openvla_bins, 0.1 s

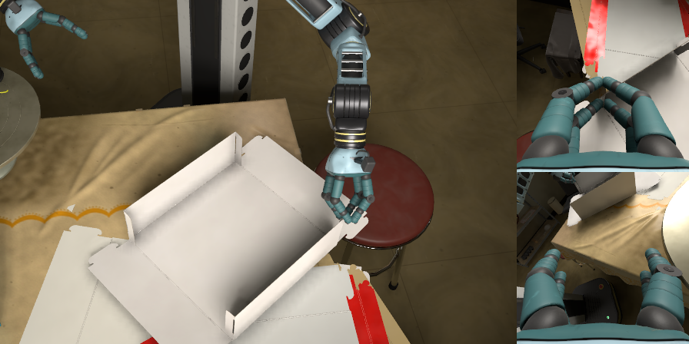R -439 -264 1356, 67 73 16, -72 69 -8, 112, tips 19 -66 131, 19 66 131, -19 66 131, -19 -66 131. L 174 83 1207, -1 98 18, -96 4 -29, 0, tips 19 6 131, 19 -7 131, -19 -7 131, -19 7 131. Camera 1849, 6 -60 -80

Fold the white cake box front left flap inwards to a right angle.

128 128 128 128 128 128 255 128 128 128 128 128 128 128 128 128 128 128 128 128 128 128 131 121 116 0 128 128 128 128 128 128 128 128 128 128 128 128
